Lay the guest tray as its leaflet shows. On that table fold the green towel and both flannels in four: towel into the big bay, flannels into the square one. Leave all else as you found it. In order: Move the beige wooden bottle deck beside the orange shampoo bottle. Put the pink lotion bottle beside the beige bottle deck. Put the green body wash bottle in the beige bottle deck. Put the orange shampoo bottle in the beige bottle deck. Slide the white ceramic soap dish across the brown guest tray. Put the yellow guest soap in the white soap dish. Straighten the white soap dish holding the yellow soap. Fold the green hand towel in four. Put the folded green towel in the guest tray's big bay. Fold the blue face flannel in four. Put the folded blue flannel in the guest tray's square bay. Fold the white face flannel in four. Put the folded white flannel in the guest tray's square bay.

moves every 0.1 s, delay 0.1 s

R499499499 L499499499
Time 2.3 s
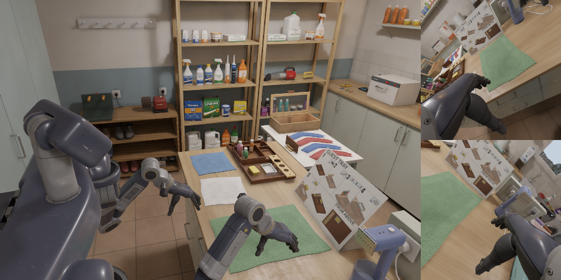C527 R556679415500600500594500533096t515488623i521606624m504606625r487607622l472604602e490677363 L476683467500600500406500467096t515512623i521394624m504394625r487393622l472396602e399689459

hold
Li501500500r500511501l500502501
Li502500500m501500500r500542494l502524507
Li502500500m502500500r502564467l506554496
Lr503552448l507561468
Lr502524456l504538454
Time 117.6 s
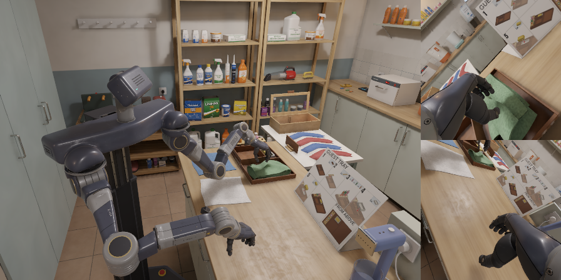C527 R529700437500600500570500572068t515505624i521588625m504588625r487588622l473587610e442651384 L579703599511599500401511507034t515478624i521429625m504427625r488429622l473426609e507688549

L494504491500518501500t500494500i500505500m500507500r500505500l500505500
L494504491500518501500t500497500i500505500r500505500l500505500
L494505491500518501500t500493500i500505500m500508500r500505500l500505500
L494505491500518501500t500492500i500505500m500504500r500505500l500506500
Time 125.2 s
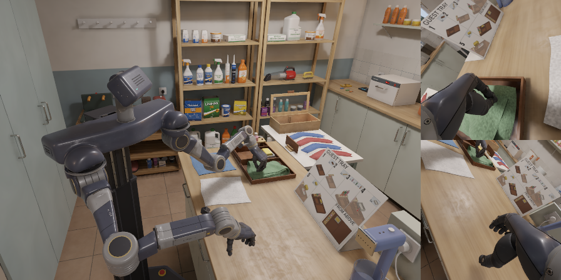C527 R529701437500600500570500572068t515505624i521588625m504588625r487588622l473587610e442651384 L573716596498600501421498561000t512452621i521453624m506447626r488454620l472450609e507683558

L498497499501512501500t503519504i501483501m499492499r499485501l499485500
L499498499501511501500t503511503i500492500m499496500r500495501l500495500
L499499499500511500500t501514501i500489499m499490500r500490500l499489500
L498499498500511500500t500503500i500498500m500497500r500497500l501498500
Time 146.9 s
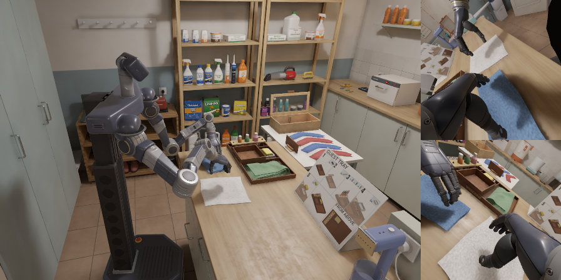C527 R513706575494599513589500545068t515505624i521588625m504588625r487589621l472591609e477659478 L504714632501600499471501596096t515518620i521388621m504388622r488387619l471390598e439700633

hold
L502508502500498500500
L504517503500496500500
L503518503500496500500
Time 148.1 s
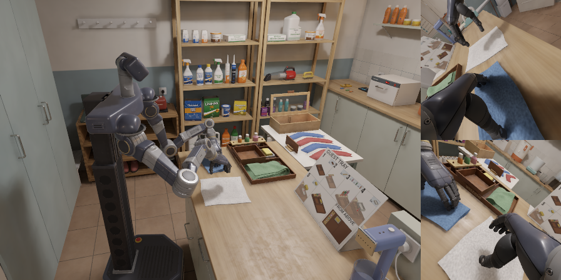C527 R513706575494599512589500545068t515505624i521588625m504588625r487589621l472591609e477659479 L506725633501600499466501594096t515518620i521390622m504388623r488389620l472394601e435702632

Lt500494503i500507503m500506502r500507501
Lt500492503m500507502
Lt500492503r500506500
Lt500491503r500505500l499496498
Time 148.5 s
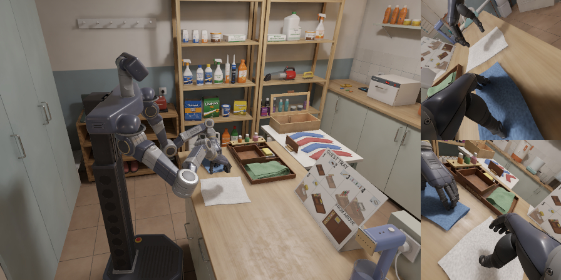C527 R513706575494599513589500545068t515505624i521588625m504588625r487589621l472591609e477659479 L506724633501600499466502594096t515516621i521394624m504390624r488397622l473397603e436702632

Li500504501m500506501r500505500
Lr500505500
Li500503501r500505500
Li500503501m499500500r500505500
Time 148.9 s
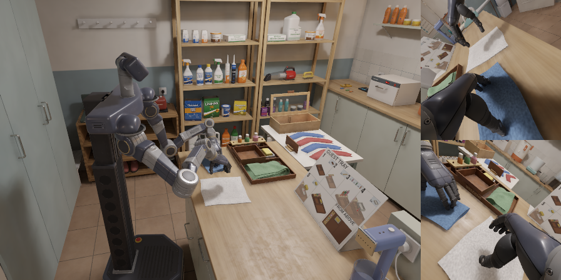C527 R513706575494599513589500545068t515505624i521588625m504588625r487589621l472591609e477659479 L506724633501600499466501594096t515514622i521396624m504392624r488403621l472393601e436702632

Li500508501r500506500
Lt500498501r500506500
Li500506501r500505500
Li500508501r500505500
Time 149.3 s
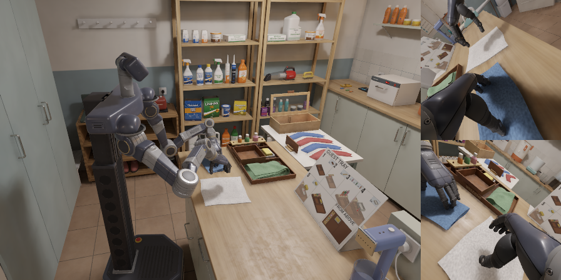C527 R513706575494599513589500545068t515505624i521588625m504588625r487589621l472591609e477659479 L506724633501600499466501594096t515514622i521398625m504392624r488410621l472393601e436702632

Li500508501m500499500r500505500
Lr500505500
Lt500490503m500501500r500489500l500502501
Lt501472505i500515502m500506501l500503502
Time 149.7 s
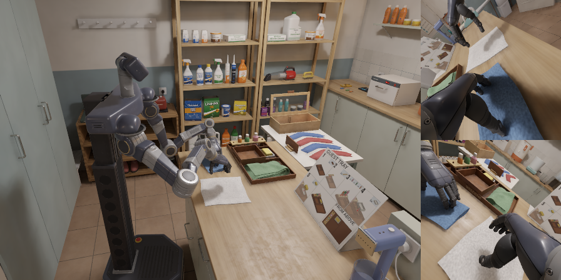C527 R513706575494599513589500545068t515505624i521588625m504588625r487589621l472591609e477659479 L506724633501600499466501594096t515515622i521401625m504393624r488414621l472394601e436702632

Lt501455504i500524502m500511501
Lt502451501i500527500m500514502r500498500l500501500
Lt503457496i500524498m500512501r500505500l500501501
Lt503469492i500518497m500510500r500508500l500503501
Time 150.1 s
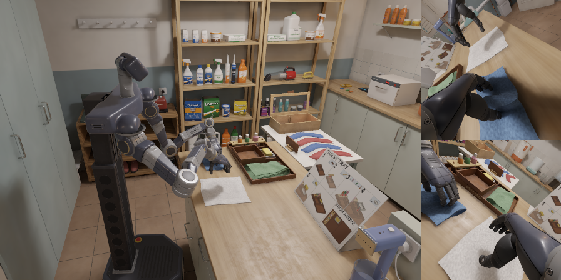C527 R513705575494599513589500545068t515505624i521588625m504588625r487589621l472591609e477659479 L506723633501600500466501594052t514480627i521421626m505406625r488403622l472397603e436702632

Lt506460480i499534491m500531496r500515500l500503501
Lt505466482i499529492r500520500l500499499
Lt506474486r500524500l500495497
Li500523492m500510498r500520500
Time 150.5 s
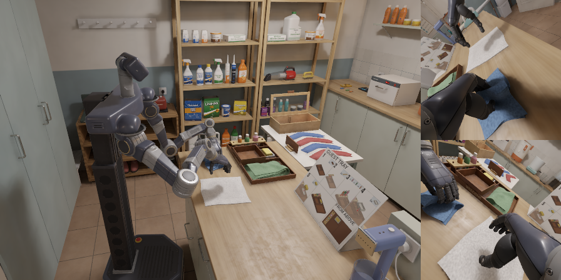C527 R514706575494599513589500545068t515505624i521588625m504588625r487589621l472591609e477659479 L506724633501600499467501594010t512459620i520436624m504431623r488421622l472399603e436702632

L498505502t506478489i500524492m500507499r500514500
Lt507477488m500506499r500507498
Lt507475487i500525491m500506499r501509497
Lt507474486i501526490m500506498
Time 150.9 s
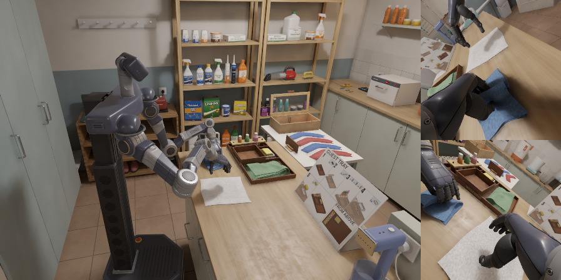C527 R513705574494599513589500545068t515505624i521588625m504588625r487589621l472591609e477659479 L506724633501600499467502594008t512460620i518438625m504437623r487434622l472395601e436702632

Lt508473486r500506498
Lt508472486i502526490m500506498
Lt505471485i496525490r500504499
L497504501
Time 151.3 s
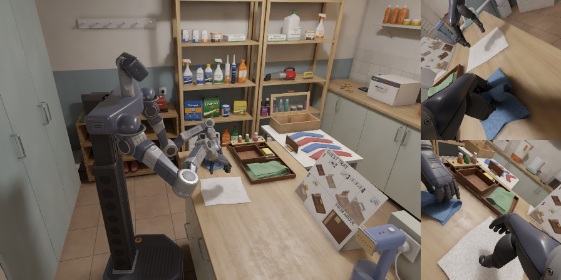C527 R514706575494599513589500545068t515505624i521588625m504588625r487589621l472591609e477659479 L506724633501600499467502594007t514461621i521440625m504439623r488437621l472395601e436702632

L499497501t506470484i499526489m500506498
L499490501t506469484
L498490501i498526489r500504499
Lm501506498
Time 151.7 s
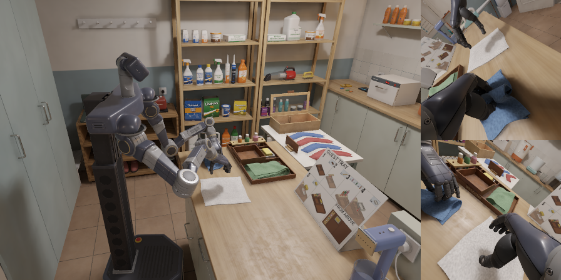C527 R514706575494599512589500545068t515505624i521588625m504588625r487589621l472591609e477659479 L506721633500600499466501594006t514462622i522441626m504439623r488438621l472395601e437701632

Lt506468483i497526489m501507498
L499499499i497527488
Lt506467482r500503499
R499500500 Lm500507497
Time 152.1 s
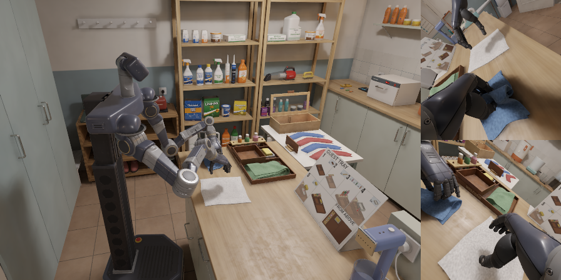C527 R513705575494599512589500545068t515505624i521588625m504588625r487589621l472591609e477659479 L505720633500600499466501594006t515463622i523442626m505440624r488439621l472395601e437701633

Lt505466482r500503499
L500498500500498500500
L502490501500491500500m500507497
L503482501500485500500i496527488
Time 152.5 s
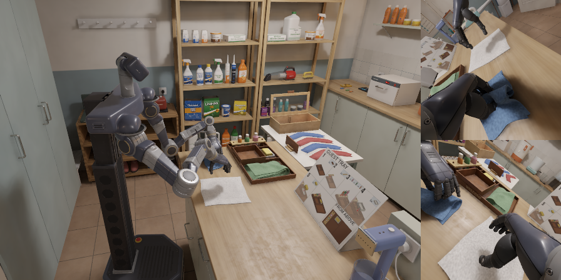C527 R513706575494599512589500545068t515505624i521588625m504588625r487589621l472591609e477659479 L506720633500600499463501593006t515462623i523442626m504440624r488439621l472395601e437701633

L504480501500482500500
L504480501501482500500m500508497
L504479501501482500500t507465481
L505479501500482500500t507464481i497527487
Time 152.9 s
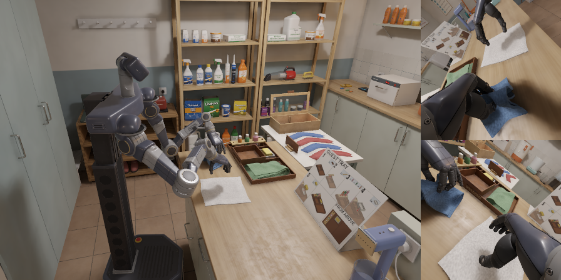C527 R513706575494599512589500545068t515505624i521588625m504588625r487589621l472591609e477659479 L508711634500600500440501580006t513463623i522443627m504440624r488439621l472395601e437701632

L506481501500482500500
L507483502500482500500
L507487502500482500500i498527487
L507491502500482500500
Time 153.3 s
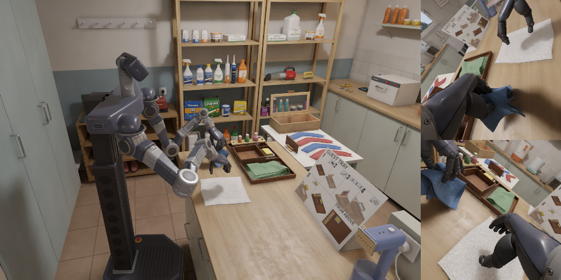C527 R513706575494599512589500545068t515505624i521588625m504588625r487589621l472591609e477659479 L511703635500600499420501560006t510463623i521443626m504440624r488439621l472395601e438701631

L508494502501482500500m501508496
L508496502501482500500
L509497502500482500500
L510497503500482500500
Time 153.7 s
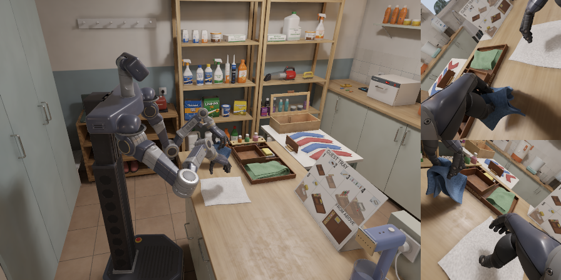C527 R513706575494599512589500545068t515505624i521588625m504588625r487589621l472591609e477659479 L515701636500600500407500536005t510463623i522444626m505440624r488439621l472395601e439701629

L510497503500482500500
L509497503501482500500
L509497502501482500500
L510497502500482499500
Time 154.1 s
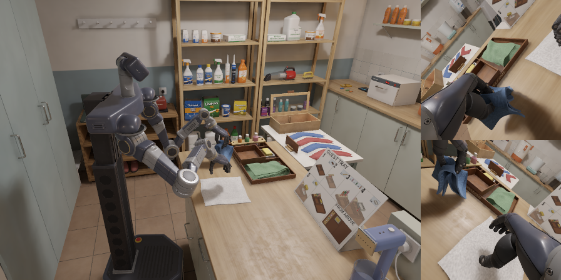C527 R513706575494599512589500545068t515505624i521588625m504588625r487589621l472591609e477659479 L520700637500600500400500508005t509463623i522445626m505440624r488438621l472395601e440701628

L510498502500482499500
L511498503500483500500
L516499505500486501500t512464481
L523501506500490502500
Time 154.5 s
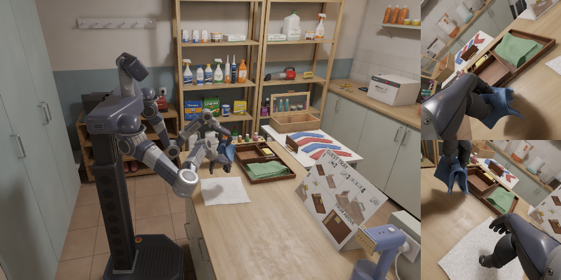C527 R513706575494599512589500545068t515505624i521588625m504588625r487589621l472591609e477659479 L525699639500600500402500482005t507463622i522445626m505440624r488438621l472395601e442700627

L531504508500494503500
L536506510500498504500
L537508510499500504500
L536510509499500504500
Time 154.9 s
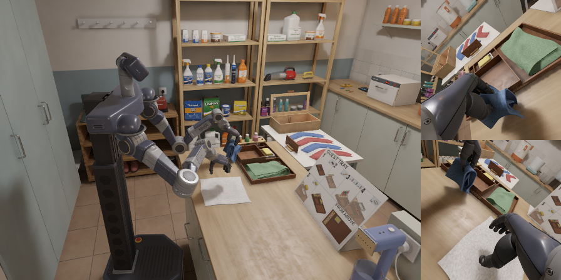C527 R514706575494599512589500545068t515505624i521588625m504588625r487589621l472591609e477659479 L540701642494600499403494475005t507463623i522446626m505440624r488438621l472395601e453694628

L532512508499500504500
L528514507499500504500
L525517507499500504500
L523518506499500504500m500509496
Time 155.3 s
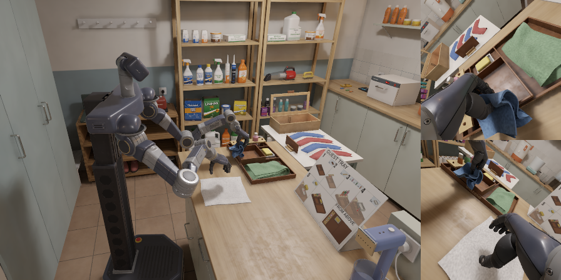C527 R513706575494599513589500545068t515505624i521588625m504588625r487589621l472591609e477659479 L554707646487599497404486475005t507462622i522445626m505440624r488437622l472395601e464685630

L520518506499500504500
L518518505499500503500
L517518504499500502500
L514516504499500502500
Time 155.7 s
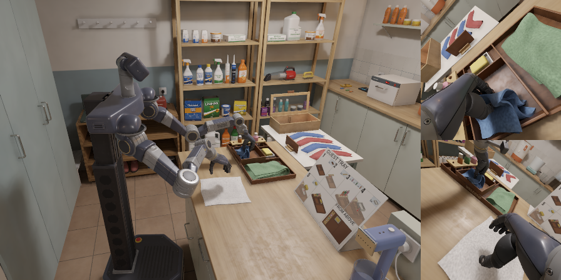C527 R513706575494599512589500545068t515505624i521588625m504588625r487589621l472591609e477659479 L563716648480598495405480476005t507462622i522445626m505440624r488437621l472395601e472676632

L507511503
hold
hold
L498502499500500500500
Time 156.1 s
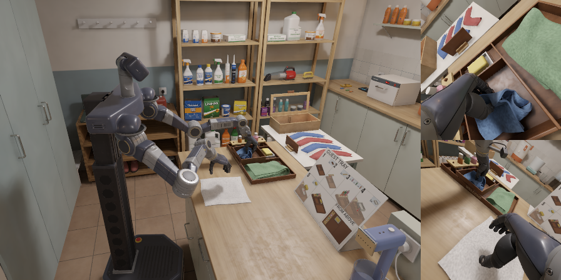C527 R513706575494599513589500545068t515505624i521588625m504588625r487589621l472591609e477659479 L566719649478597494406478476005t508463622i522445626m505439624r488436622l472395601e476669633

hold
hold
L496494500501500499500
L493481501501500497500
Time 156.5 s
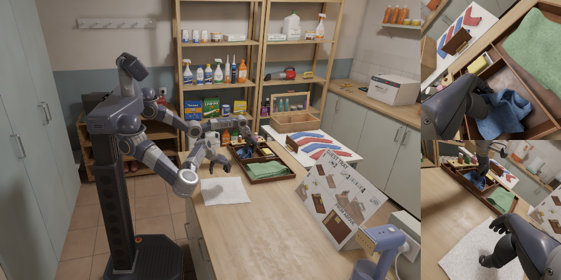C527 R513706575494599513589500545068t515505624i521588625m504588625r487589621l472591609e477659479 L566718649478597494406477475005t508463622i522445626m505440624r488436622l472395601e476669633

L491472502501500495500
L490468503501500495500
L490468502501500496500
L490469502501500496500
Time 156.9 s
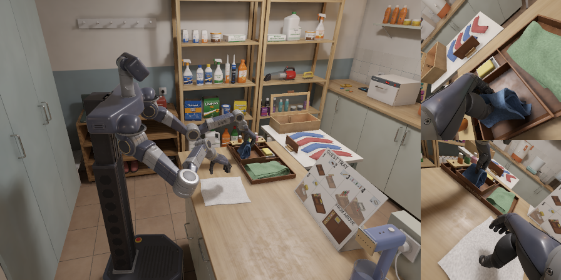C527 R513706575494599512589500545068t515505624i521588625m504588625r487589621l472591609e477659479 L563706650485599496404484475005t507462622i522445626m505440624r488437621l472395601e473674633

L491469502501500496500
L490469502501500496500
L486472499501500496500
L479478495501500496500
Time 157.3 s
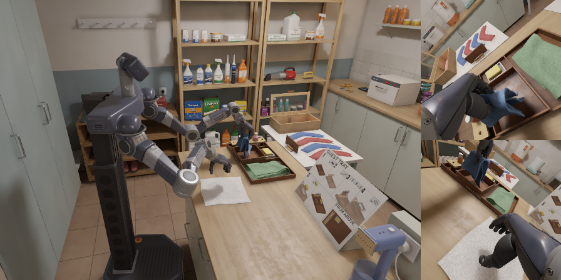C527 R514706575494599512589500545068t515505624i521588625m504588625r487589621l472591609e477659479 L560693651491600498404491475005t508462622i522445626m505440624r488437621l472395601e472676634

L474487492501501497500
L471495489501501498500
L470500488
L471502488500500499500
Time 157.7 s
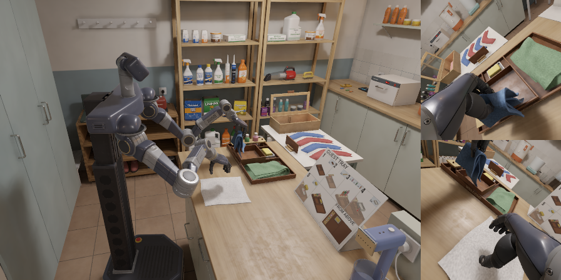C527 R513706575494599512589500545068t515505624i521588625m504588625r487589621l472591609e477659479 L548689648496600499403496475005t508462622i522445626m505440624r488437621l472395601e466683632

L471502488500500498500
L470502487500500498500
L470502487501500499500
L470502488501500499500
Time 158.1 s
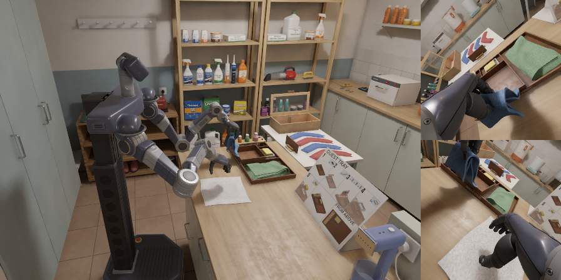C527 R513706575494599512589500545068t515505624i521588625m504588625r487589621l472591609e477659479 L536690642499600500403499475005t508462622i522444626m505439624r488437621l472395601e457691629

L478501491500500499500
L490500496
hold
hold
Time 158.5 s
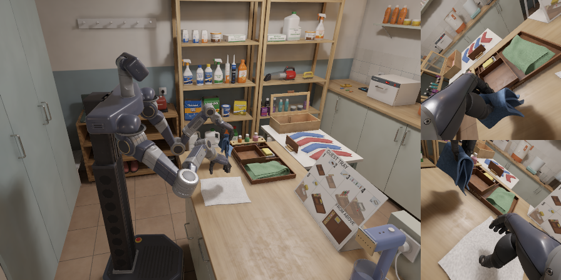C527 R513706575494599513589500545068t515505624i521588625m504588625r487589621l472591609e477659479 L528690639500600500403500475005t508462622i522444626m505439624r488437621l472395601e451696627

hold
hold
hold
hold
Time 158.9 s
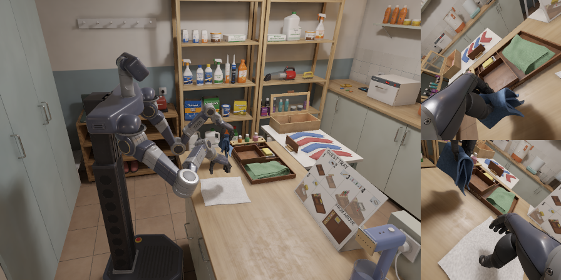C527 R513706575494599512589500545068t515505624i521588625m504588625r487589621l472591609e477659479 L528690639500600500403500475005t508462622i522444626m505439624r488437621l472395601e451696627

hold
hold
hold
hold
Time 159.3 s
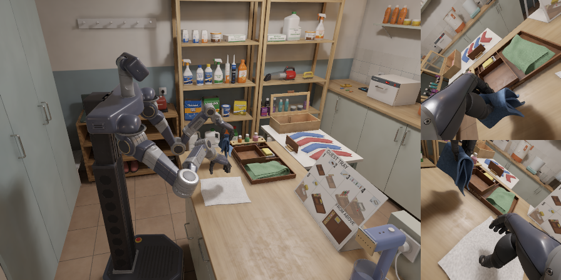C527 R513706575494599512589500545068t515505624i521588625m504588625r487589621l472591609e477659479 L528690639500600500403500475005t508462622i522444626m505439624r488437621l472395601e451696627

hold
hold
hold
hold
